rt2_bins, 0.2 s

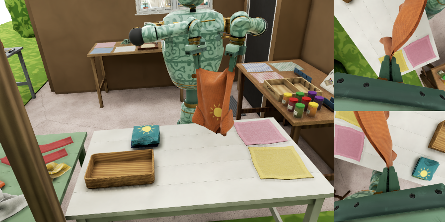R 362 -29 1277, 17 9 -98, 50 -86 0, 2. L 545 98 1319, -5 -9 -99, -75 67 -2, 3. Base. Camera 1668 -267 1736, -88 4 -48, 7 100 -5

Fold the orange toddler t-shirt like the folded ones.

0 120 129 141 123 140 135 255 127 133 121 131 127 101 255 128 128 128
